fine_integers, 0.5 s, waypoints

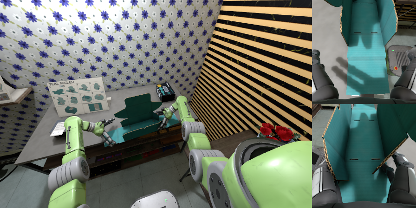R 592 -171 829, -5 76 -64, 100 8 3, 124, tips 18 -67 148, 18 73 147, -18 54 149, -18 -62 150. L 581 158 846, 2 -71 -71, -100 -4 0, 126, tips 18 101 127, 18 -102 129, -18 -103 129, -18 101 130. Base. Camera 107 -21 1528, 69 -20 -70, -28 -96 0
59168,-17059,82942,-16135,-17783,-7806,12436,1846,-6720,14786,1842,7315,14664,-1842,5408,14872,-1842,-6180,14973,58095,15765,84566,17958,-17314,7409,12610,1845,10087,12720,1842,-10190,12890,-1842,-10266,12850,-1842,10076,12961,0,0,0

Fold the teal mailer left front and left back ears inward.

58480,-16783,81378,-15912,-17806,-7421,10883,1811,-6261,14900,1842,6187,14994,-1842,5503,14969,-1842,-5873,15060,58119,14473,84216,18047,-17236,7437,12610,1845,8794,13704,1842,-8806,13750,-1842,-8966,13650,-1842,8662,13837,-3,-12,0
